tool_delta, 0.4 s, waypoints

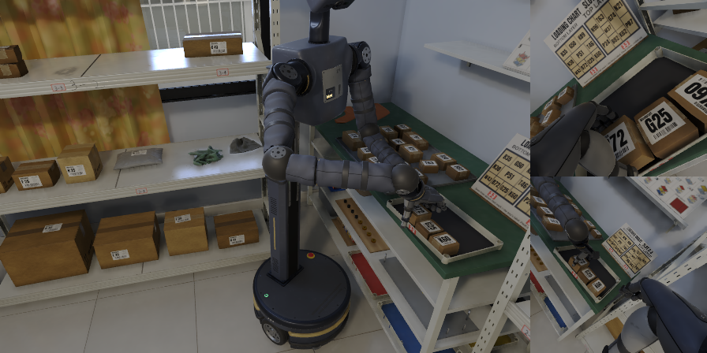R 419 644 815, 11 99 8, 82 -14 55, 96, tips 15 -12 123, 21 106 124, 4 106 125, -13 107 122, -28 104 102. L 583 874 1121, 1 100 0, -96 1 -27, 69, tips 15 -2 125, 21 -85 125, 4 -85 126, -12 -85 122, -27 -88 110. Base. Camera 940, -2 52 85, 100 4 0

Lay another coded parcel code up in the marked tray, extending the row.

R500500500t500500500i500500500r500500500l500500500 L499500523500500500485t500489500i500506500m500503500r500502500l499498499
